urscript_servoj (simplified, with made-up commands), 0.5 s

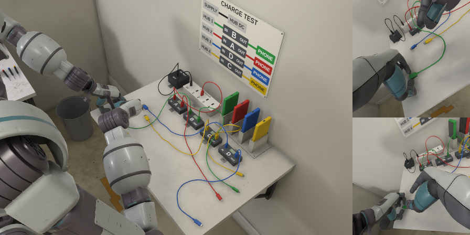R joints 35 23 -64 122 5 -60 111, 471 218 932, 1 84 -54, 96 -15 -22, 14, tips 21 34 153, 23 82 155, 9 54 93. L joints 73 76 -107 124 10 -43 81, 473 339 800, 0 0 -100, -99 11 0, 10, tips 24 -37 133, 26 -80 135, 9 -54 93. Torso joints 543. Base. Camera 73 -696 1882, 41 55 -73, 80 -60 0
right: servoj([0.6101, 0.3939, -1.1091, 2.1378, 0.0853, -1.0504, 1.9365])
right: rq_move(225)
right: set_thumb([0.021, 0.034, 0.153])
right: set_index([0.023, 0.082, 0.155])
right: set_middle([0.009, 0.054, 0.093])
left: servoj([1.2800, 1.3309, -1.8704, 2.1561, 0.1817, -0.7476, 1.4218])
left: rq_move(233)
left: set_thumb([0.024, -0.037, 0.133])
left: set_index([0.026, -0.080, 0.135])
left: set_middle([0.009, -0.054, 0.093])
set_torso([0.543])
set_base([0.000, 0.000, 0.0000])

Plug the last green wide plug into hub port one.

right: servoj([0.5677, 0.3984, -1.1461, 2.1331, -0.1063, -0.9609, 1.9176])
right: set_thumb([0.022, 0.034, 0.153])
right: set_index([0.023, 0.083, 0.155])
left: set_index([0.026, -0.081, 0.135])
set_base([0.000, 0.000, 0.0001])
